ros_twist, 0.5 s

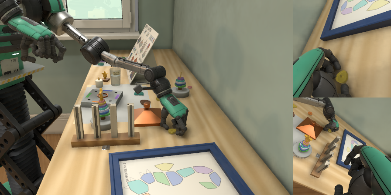R 367 -141 1072, -1 0 -100, 91 42 -1, 30, tips 16 16 107, 16 78 108, 6 44 74, -10 40 66, -22 39 59. L 684 88 796, 0 1 -100, -93 37 1, 20, tips 17 -22 106, 17 -72 107, 6 -43 74, -10 -40 66, -21 -39 59. Base. Camera 915 -657 1268, -37 84 -40, 91 41 0

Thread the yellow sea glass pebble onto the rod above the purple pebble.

right_twist: {linear: {x: 0.000, y: 0.000, z: 0.000}, angular: {x: 0.00, y: 0.00, z: 0.00}}
right_gripper: {position: 0.030}
right_thumb: {thumb_x: 0.000, thumb_y: 0.000, thumb_z: 0.000}
right_index: {index_x: 0.000, index_y: 0.000, index_z: 0.000}
right_middle: {middle_x: 0.000, middle_y: 0.000, middle_z: 0.000}
right_ring: {ring_x: 0.000, ring_y: 0.000, ring_z: 0.000}
right_little: {little_x: 0.000, little_y: 0.000, little_z: 0.000}
left_twist: {linear: {x: -0.005, y: 0.003, z: 0.001}, angular: {x: -0.01, y: 0.01, z: -0.02}}
left_gripper: {position: 0.011}
left_thumb: {thumb_x: 0.000, thumb_y: -0.008, thumb_z: 0.000}
left_index: {index_x: 0.001, index_y: 0.019, index_z: -0.001}
left_middle: {middle_x: 0.000, middle_y: 0.000, middle_z: 0.000}
left_ring: {ring_x: 0.000, ring_y: 0.000, ring_z: 0.000}
left_little: {little_x: 0.000, little_y: 0.000, little_z: 0.000}
cmd_vel: {linear: {x: 0.000, y: 0.000}, angular: {z: 0.000}}
